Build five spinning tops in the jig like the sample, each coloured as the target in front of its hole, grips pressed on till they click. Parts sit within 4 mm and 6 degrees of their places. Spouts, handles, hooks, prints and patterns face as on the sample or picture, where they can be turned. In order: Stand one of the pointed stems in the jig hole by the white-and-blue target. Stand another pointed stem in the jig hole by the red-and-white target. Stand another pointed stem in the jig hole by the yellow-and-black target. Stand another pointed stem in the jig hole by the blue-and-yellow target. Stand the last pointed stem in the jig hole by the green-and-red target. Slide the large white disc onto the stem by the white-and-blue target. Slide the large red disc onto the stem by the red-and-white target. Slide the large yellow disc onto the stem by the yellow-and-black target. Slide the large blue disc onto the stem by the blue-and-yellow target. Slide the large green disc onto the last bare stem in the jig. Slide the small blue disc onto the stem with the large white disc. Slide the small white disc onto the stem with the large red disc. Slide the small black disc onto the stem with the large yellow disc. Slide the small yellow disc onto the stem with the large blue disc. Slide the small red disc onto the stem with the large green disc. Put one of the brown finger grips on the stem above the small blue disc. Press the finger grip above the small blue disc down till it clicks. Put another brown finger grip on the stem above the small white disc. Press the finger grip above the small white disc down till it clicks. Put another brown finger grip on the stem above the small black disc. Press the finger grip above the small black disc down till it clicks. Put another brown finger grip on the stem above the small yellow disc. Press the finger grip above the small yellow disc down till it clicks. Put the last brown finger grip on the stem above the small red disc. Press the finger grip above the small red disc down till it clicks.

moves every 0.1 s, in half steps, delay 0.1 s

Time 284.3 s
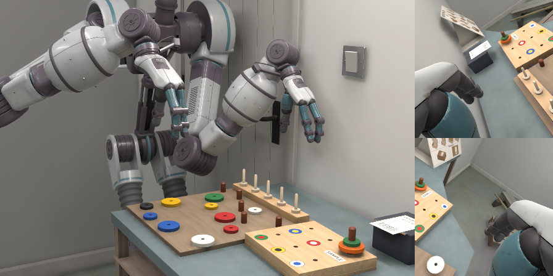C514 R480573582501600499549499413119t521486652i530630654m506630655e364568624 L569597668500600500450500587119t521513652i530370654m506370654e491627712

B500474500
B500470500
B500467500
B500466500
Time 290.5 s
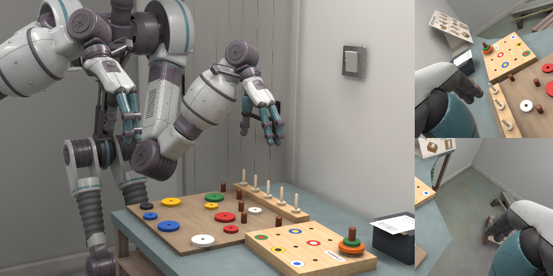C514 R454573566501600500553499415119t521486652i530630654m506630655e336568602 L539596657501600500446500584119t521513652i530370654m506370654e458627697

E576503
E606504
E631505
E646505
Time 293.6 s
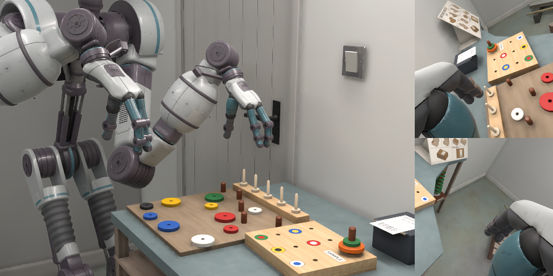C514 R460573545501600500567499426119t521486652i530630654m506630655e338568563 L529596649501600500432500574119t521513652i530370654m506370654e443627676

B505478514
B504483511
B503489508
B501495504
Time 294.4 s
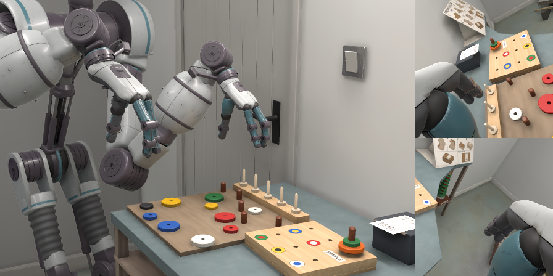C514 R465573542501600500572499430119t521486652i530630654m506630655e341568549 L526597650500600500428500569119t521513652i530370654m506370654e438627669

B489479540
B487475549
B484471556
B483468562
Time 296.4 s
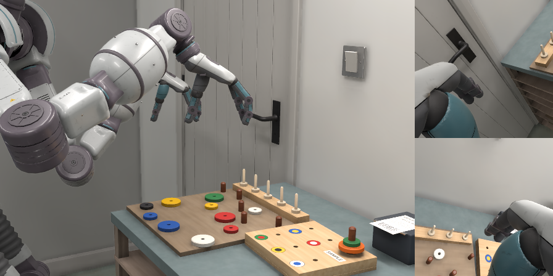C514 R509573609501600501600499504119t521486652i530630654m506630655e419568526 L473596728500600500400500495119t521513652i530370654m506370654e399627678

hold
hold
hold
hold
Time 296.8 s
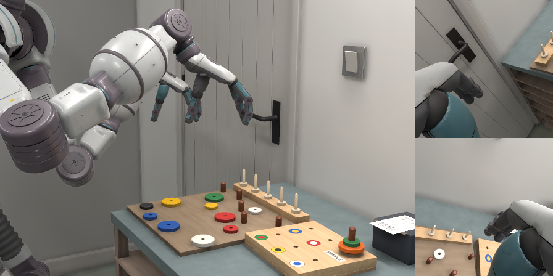C514 R509573609501600501600499503119t521486652i530630654m506630655e418568525 L473597729500600500400500496119t521513652i530370654m506370654e398627678

hold
Ri498500500m500490500
Ri496500500m500463493
Ri493500499m501436468
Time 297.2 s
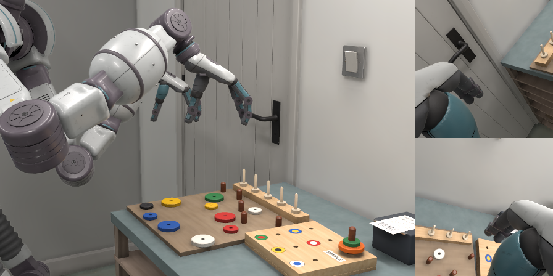C514 R509573609501600501600499503119t521486652i529630654m506623654e418568525 L473596728500600501400500496119t521513652i530370654m506370654e398627678

Ri494500499m502440450
Rm503466450
Rm502489470
Rm501498489
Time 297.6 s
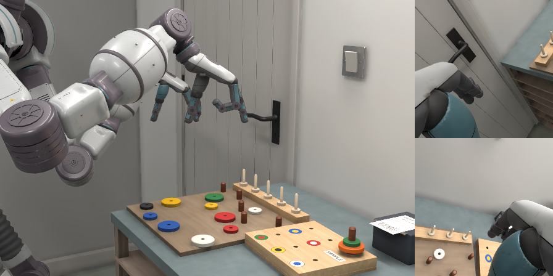C514 R509573609501600501600499503086t521486652i522629653m508556600e418568525 L473596728500600501400500496119t521513652i530370654m506370654e398627678

Rm500499496
hold
hold
Re497474486
Re495452476
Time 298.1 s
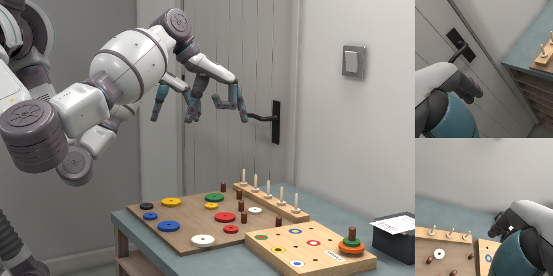C514 R509573609501600501600499504085t521486652i522629653m508554593e418568525 L473596728500600501400500496119t521513652i530370654m506370654e398627678

Re493446476
Re493450478
Re493450480
Re493452482
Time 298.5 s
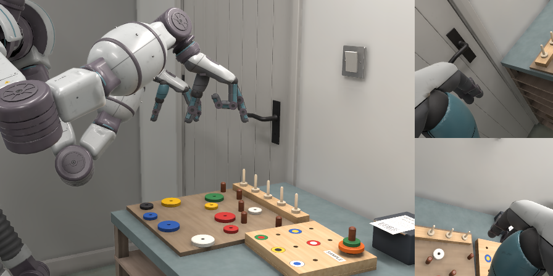C514 R509573609501600500600499503085t521486652i522629653m508554593e417557521 L473596728500600501400500496119t521513652i530370654m506370654e398627678

Re493452484
Re495456486
R500500498e494458488
Re494458490
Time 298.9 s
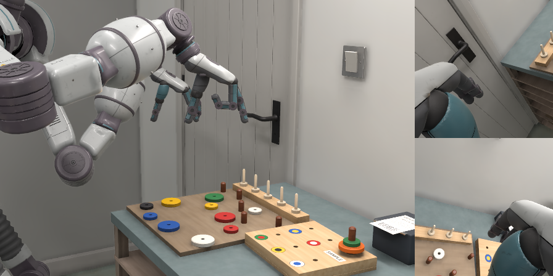C514 R509573609501600500600499503085t521486652i522629653m508554593e416547517 L473597728500600501400500496119t521513652i530370654m506370654e398627678

Re494456490
Re496458492
Re496462494
Re496462494
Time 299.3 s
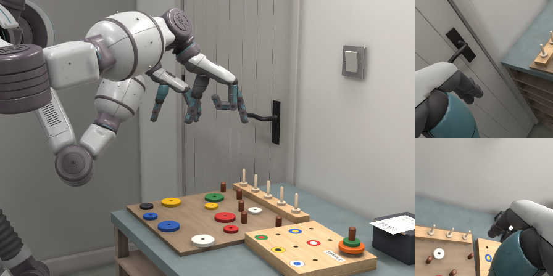C514 R509573609501600501600499503085t521486652i522629653m508554593e415538515 L473597728500600501400500496119t521513652i530370654m506370654e398627678

Re496460496
Re496462496
Re496464498
hold
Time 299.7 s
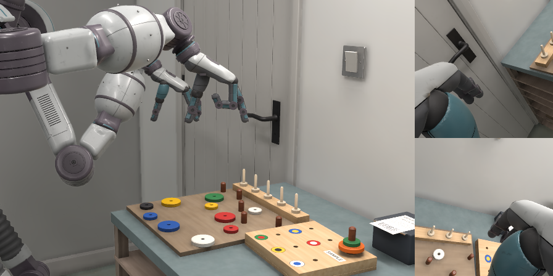C514 R509573609501600501600499504085t521486652i522629653m508554593e415529514 L473596728500600501400500496119t521513652i530370654m506370654e399626678

hold
hold
hold
hold
R502500500i499498501
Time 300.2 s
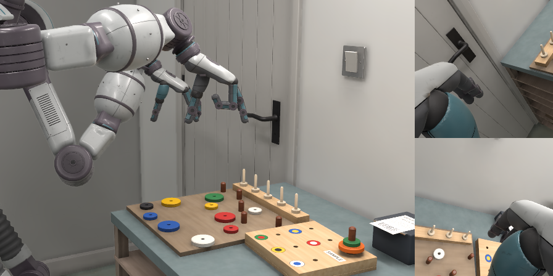C514 R509573609501600501600499504085t521486652i522629653m508554593e414527514 L473596728500600501400500496119t521513652i530370654m506370654e398626678

R510504500500498500500t500504501i499489502
R524512503500496500500t500507502i500486502
R540526503500494500500t500509501i500486501
R552538506500494500500t500510501i500489500
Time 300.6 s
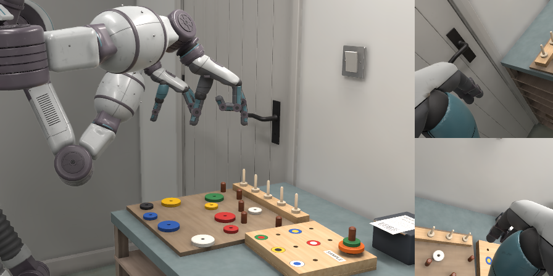C514 R513575609500600501600499506074t522491653i521617655m508554593e416528515 L473596728500600501400500496119t521513652i530370654m506370654e398626678

R556544506500492500500t500511500i500490500e529510519
R556546506500492500500t500510499i500489494
R554546506500492498500t500509500i501489489
R554546506500492498500t500509499i502490484
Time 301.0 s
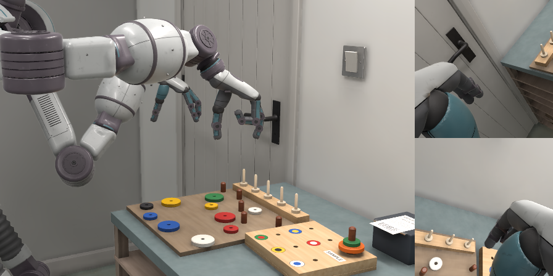C514 R525584611500600501599500511052t522505653i522601651m508554593e422531519 L473596728500600501400500495119t521513652i530370654m506370654e399627678

R552550506500492498500t500509495i503492486
R554550506500492498500t501510488i502492492
R554550506500492498500t502511483i502491497
R554548506500492498500t501510485i501490500
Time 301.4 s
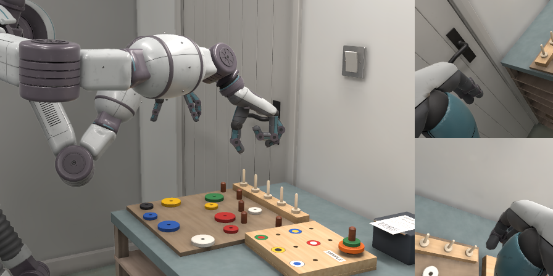C514 R537595612500600501598500517034t523518645i525589635m508554593e428535525 L473596728500600501400500496119t521513652i530370654m506370654e399627678

R552548506500492500500t501509491i501489500
R552548506500492500500t500509497i500495500
R552550506500494498500t501508499i501496500e529514533
R550552506500494498500t500506500
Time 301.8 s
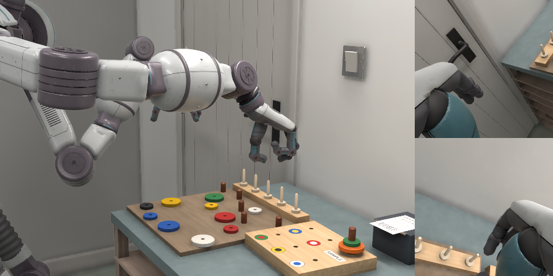C514 R548605613499600500597501524016t524530634i526579636m508554593e435540531 L473596728500600501400500496119t521513652i530370654m506370654e399627678

R550548506500492498500t500507500i500498500
R546552506498492498500t500499499i500498499
R536540503t501504498i501493497m500500498
R524528503500498498500t500501500i500500499m500501500
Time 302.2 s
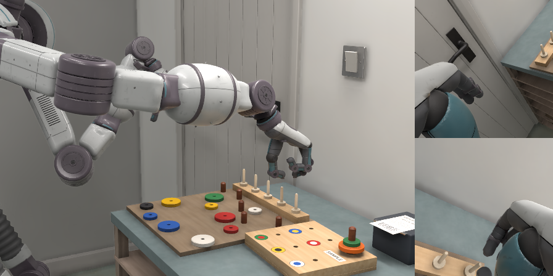C514 R559616615499600500596501529010t524535633i526576635m508554593e442544539 L473596728500600501400500496119t521513652i530370654m506370654e398626678

R510514500t500503501i500502501m500500501
Rt500499500i500502501
Rt500504498i500495498m500500498
Rt500501500i500501500m501500500
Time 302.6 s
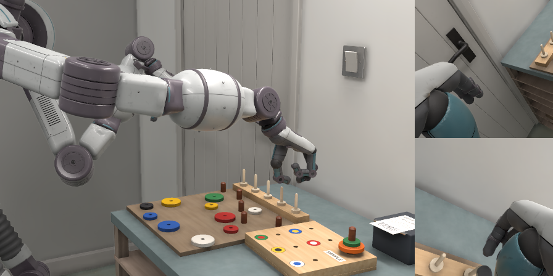C514 R561619615500600500596500529008t524537633i527576635m508554593e443546542 L473596728500600501400500496119t521513652i530370654m506370654e398626678

R502502500t500501500i500500501m501500500
R508506496t500500501i500503501m500500501
R514510493
R512522492
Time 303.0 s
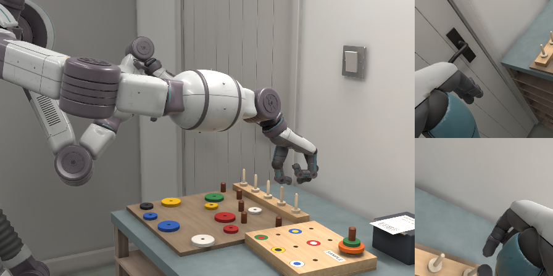C514 R562620614500600500596500529006t524539633i527576635m509554592e444546542 L473596728500600501400500496119t521513652i530370654m506370654e398626678

R506532496
R502538498
R500534500t500503500i500499500
R498530502t500506500i500496501
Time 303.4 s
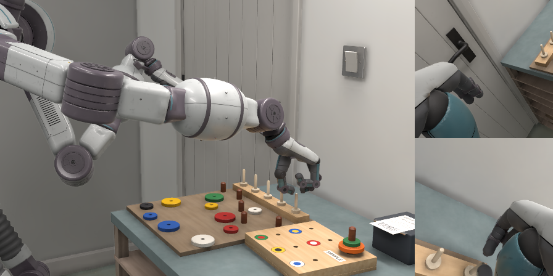C514 R564626613500600500596500529006t524539633i527576635m509554593e444549544 L473596728500600501400500496119t521513652i530370654m506370654e398626678

R500520500
R502510500t500504500i500495500
Rt500503500i501495500
Rt500503500i501495500
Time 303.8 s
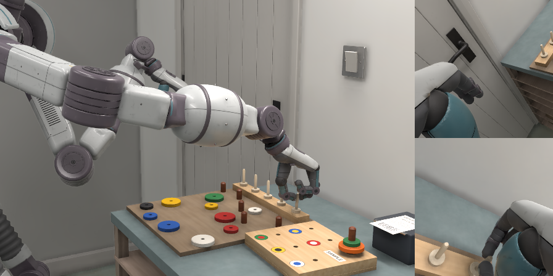C514 R564630614500600500596500529000t524545633i527571636m509554593e444551545 L473596728500600501400500496119t521513652i530370654m506370654e398626678

Rt500499499i500499499
Rt500501498i500498498m500500499
Rt500504497i500497497m500499496
R500498498t501505498i501496498
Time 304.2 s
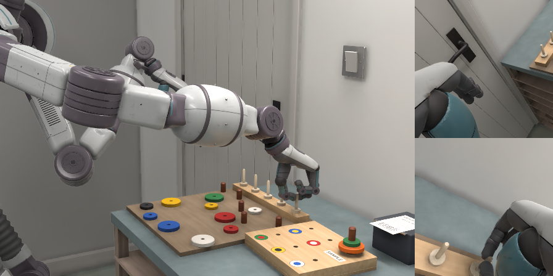C514 R564630614500600500596500529000t524545633i527570635m509554592e444551545 L473596728500600501400500496119t521513652i530370654m506370654e398626678

R500484500i501496498m500500496
R500470498m500500496
R499458486500502500500m500500496
R499456470500504500500m500500496
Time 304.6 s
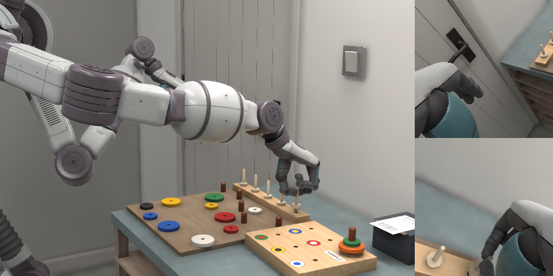C514 R564626613500600500596500529000t524546632i528569635m509554586e444550544 L473596728500600500400500496119t521513652i530370654m506370654e398626678

R500460440500510498500m500500496
R499470412500516498500
R498478398500518498500t501504499m500500497
R498484396502518498500
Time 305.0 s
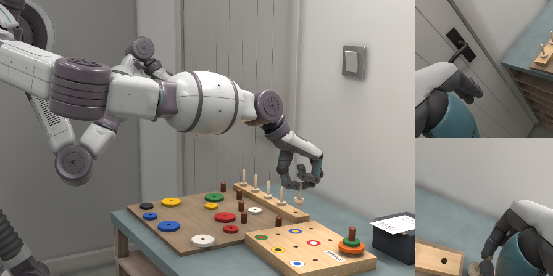C514 R563618598502600500598498520000t524546632i528569635m509554582e440546538 L473596728500600500400500496119t521513652i530370654m506370654e398626678

R500488396500518498500m500501498e465486461
R500492396500518498500e467486465
R500496396500518496500i501495498m500502498
R500498394500518496500
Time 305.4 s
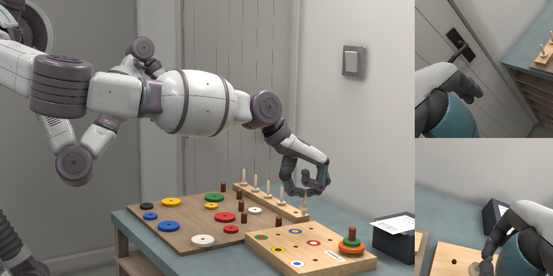C514 R563616575504600500600496507000t525546632i528569635m509555580e432544529 L473596728500600500400500496119t521513652i530370654m506370654e399627678

R498504394498518498500
R498506396498518498500
R500512404500518496500
R501518414500516496500
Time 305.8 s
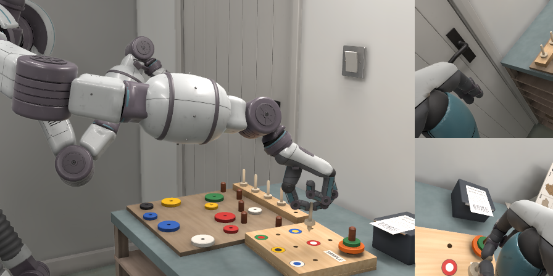C514 R563617552506600500600494493000t525546633i528569635m509556578e426543524 L473596728500600500400500496119t521513652i530370654m506370654e399627678

R500520440498510498500
R499520468498506498500
R501514486
hold
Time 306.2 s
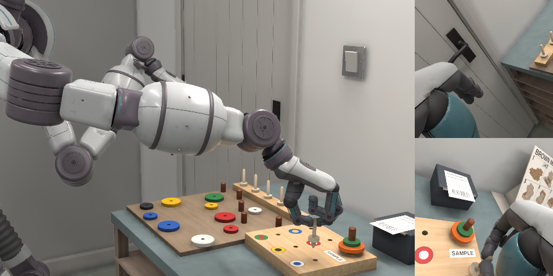C514 R563621541507600499599493486000t525546633i528569635m509556578e423545522 L473596728500600501400500496119t521513652i530370654m506370654e399627678

hold
hold
R502514498
R506526494
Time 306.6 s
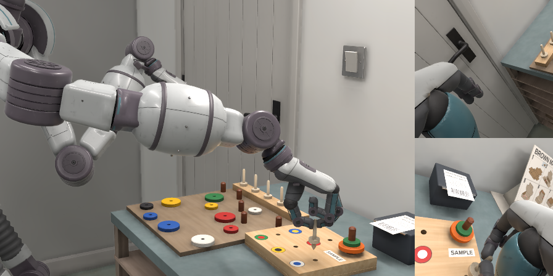C514 R563621541508600499599492486000t525546633i528569635m509556578e423545522 L473596728500600501400500496119t521513652i530370654m506370654e399627678

R506532496
R502528498
R500528500
R500526498i500497499
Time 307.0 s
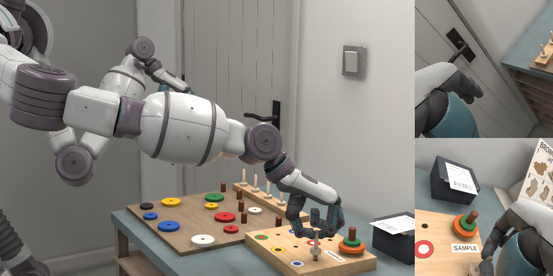C514 R564628540507600499599492486000t525546633i528569635m509556578e424548523 L473596728500600501400500496119t521513652i530370654m506370654e399627678

R500518500t500501500i500499500
Rt500499500i500500499e502496502
Ri500501500
Rt500499500
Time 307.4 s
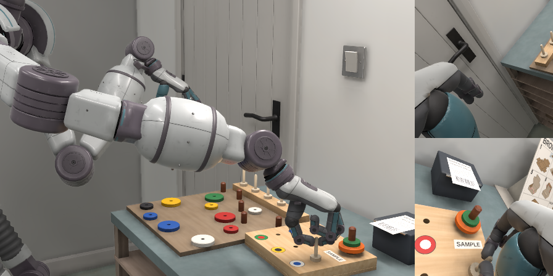C514 R564631540508600499599492486000t524545633i528570635m509556578e425549524 L473596728500600501400500496119t521513652i530370654m506370654e398627678

R498504500t500499500i500501500
Rt500497500i500503500
Rt500494500i499507499m500499504
Rt500496500i499505500m500498509
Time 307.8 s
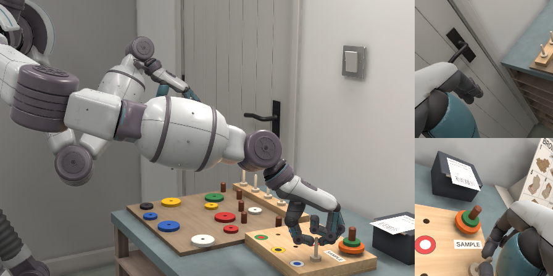C514 R564631540508600499599492486001t524543633i528572635m509556578e425549524 L473596728500600501400500496119t521513652i530370654m506370654e398626678

Rt500498500m500498509
R500494500m500500509
R500480500
R498462510m500500504
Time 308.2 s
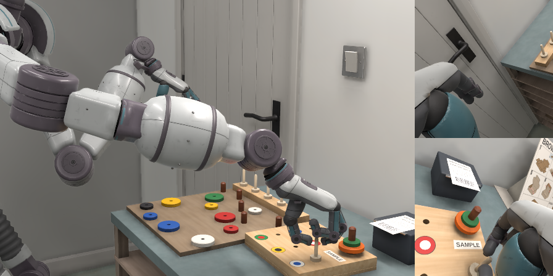C514 R564630540508600499599492486006t524539633i527577635m509554590e425549524 L473596728500600501400500496119t521513652i530370654m506370654e398626678

R497446530m500500502
R494446556500500502500
R493460584502500504500
R490478600
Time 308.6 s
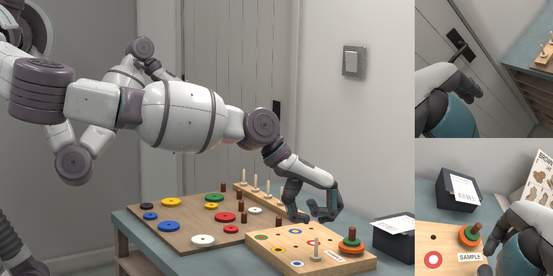C514 R563620549507600499599493486006t524539633i527577635m509554592e424545523 L473596728500600501400500496119t521513652i530370654m506370654e398626678

R490486606500500504500
R490490606e525494519
R490492608e529494523
R488496606500500504500
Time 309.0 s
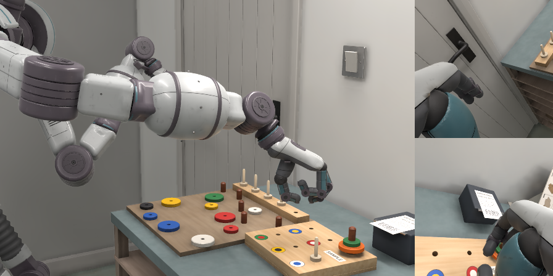C514 R561617572505600499599495486006t524540633i527577635m509554592e428544526 L473597728500600501400500496119t521513652i530370654m506370654e398627678

R490494606
R490500608502500504500
R490504608
R488506606500500504500
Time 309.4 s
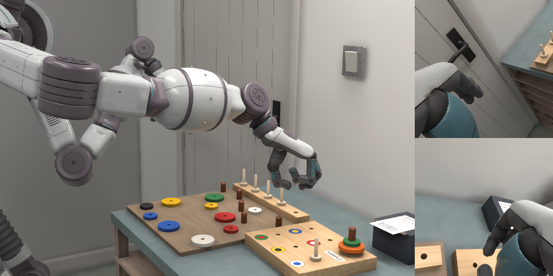C514 R558616595503600500599497485006t524540633i527577635m509554592e435545532 L473596728500600501400500496119t521513652i530370654m506370654e398627678

R488508606
R490512604500498502500
R490518596
R491522576500500502500e530508541
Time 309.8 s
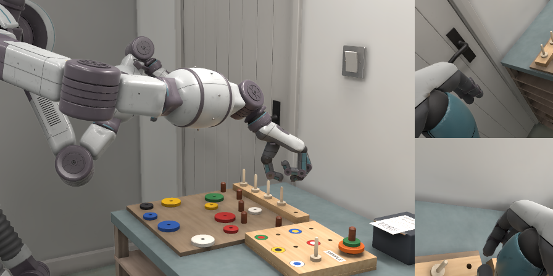C514 R556618618501600500599499486006t524540633i527577635m509554592e443547542 L473596728500600501400500496119t521513652i530370654m506370654e398627678

R494524550
R499518524
R500510508
hold
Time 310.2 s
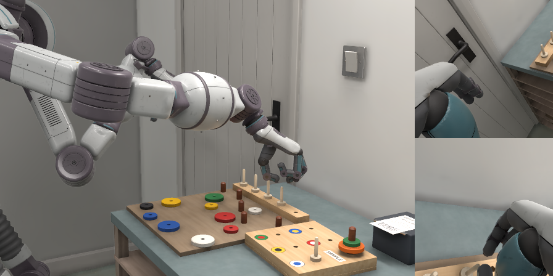C514 R555623627500600500599500486006t524539633i527577635m509554592e448549549 L473596728500600501400500496119t521513652i530370654m506370654e399627678

hold
hold
R500510502
R498520504
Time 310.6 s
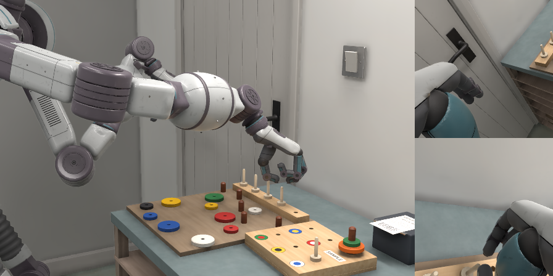C514 R555623627500600500599500486006t524539633i527577635m509554592e448549549 L473596728500600501400500496119t521513652i530370654m506370654e399627678

R498528502
R500530500t500502500i500498500
R500526500t500505500i500495500
R500518502
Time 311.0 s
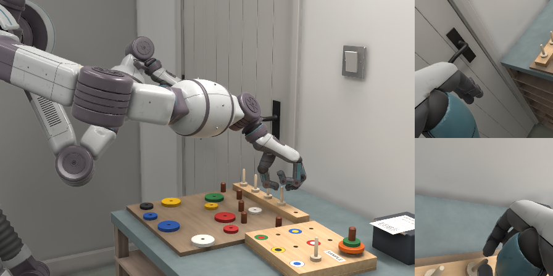C514 R554629628500600500599500486004t524541633i527576635m509554592e448552550 L473596728500600501400500496119t521513652i530370654m506370654e399627678

R500508500t500504500i501495500
Rt500503500i501495500
Ri501495500
Rt500499499i500499499
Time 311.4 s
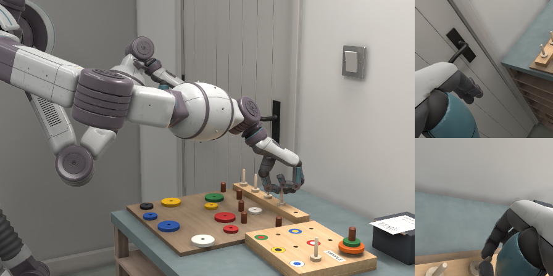C514 R554631628500600500599500486000t524545633i527570636m509554592e448553550 L473596728500600501400500496119t521513652i530370654m506370654e399627678

Rt500502498i500498498m500500498
Rt501504497i501496497m500499496
R500498500i501497498
R500484500t501505498i501496498m500500496
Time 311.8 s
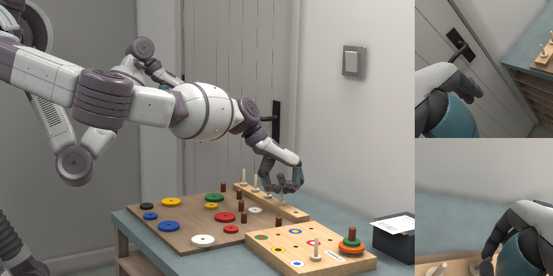C514 R554631628500600500599500486000t524545632i528569635m509554590e448553550 L473596728500600501400500496119t521513652i530370654m506370654e399627678

R502468498m500500496
R507456486m500500496
R511454468m500500496
R522460439
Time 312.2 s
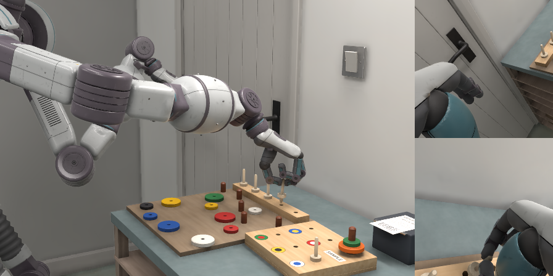C514 R555623626500600500599499486000t524545632i528569635m509554585e448550549 L473596728500600500400500496119t521513652i530370654m506370654e399627678

R533468413500500498500m500500496
R538478399500500496500
R536486397500500496500
R536492397500500496500m500501498
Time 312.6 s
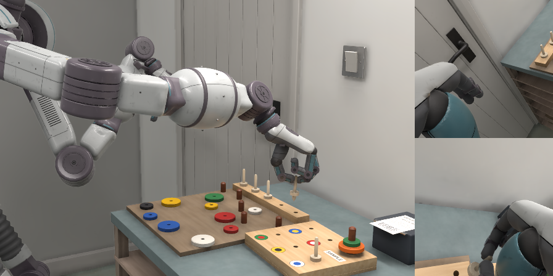C514 R562617607502600499599498486000t524545632i528569635m509554581e444547543 L473596728500600500400500496119t521513652i530370654m506370654e399627678

R538494399500500496500
R538500397500500496500
R538504399500500496500
R536512405498502496500
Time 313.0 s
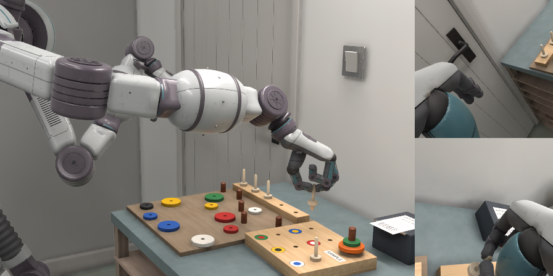C514 R570616587504600500599496486000t524545632i528569635m509555579e440546538 L473596728500600500400500496119t521513652i530370654m506370654e399627678

R531516415498502496500e496500498
R522520439500500496500
R513518464
R505516486
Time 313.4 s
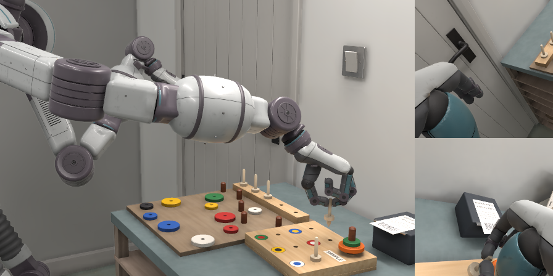C514 R577620569507600500599494486000t524546632i528569635m509555579e439546537 L473596728500600501400500496119t521513652i530370654m506370654e399627678

hold
R500500502
hold
hold
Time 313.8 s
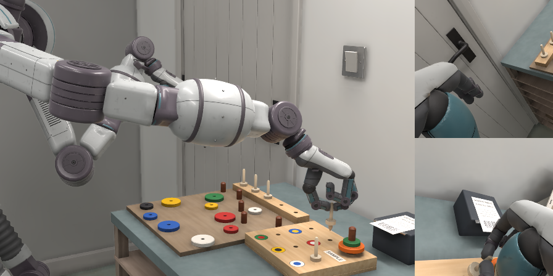C514 R577621568507600499599493486000t524545632i528569635m509555579e439547537 L473596728500600501400500496119t521513652i530370654m506370654e399627678

hold
R500514500
R500528502
R500532502
R502528500
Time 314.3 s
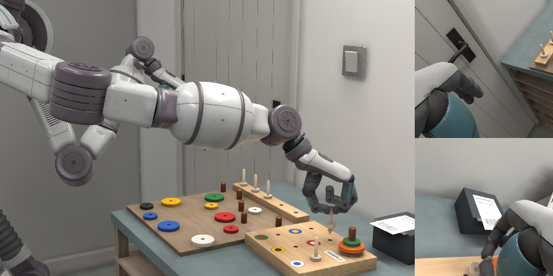C514 R577624568507600500599493486000t524546632i528569635m509555579e440549538 L473596728500600501400500496119t521513652i530370654m506370654e398627678

R502526498
R500526500t501503500m500501500
R498518500t500501500i500499500
Rt500499500i500501500m500499500
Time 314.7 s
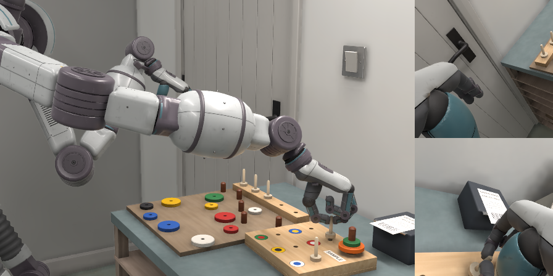C514 R577630568507600499599493486000t524545632i528569635m509555579e440551540 L473596728500600501400500496119t521513652i530370654m506370654e399627678

Rm500499500
R500500500t500499499i500501499
Rt500499500
Rt500497500i500503500
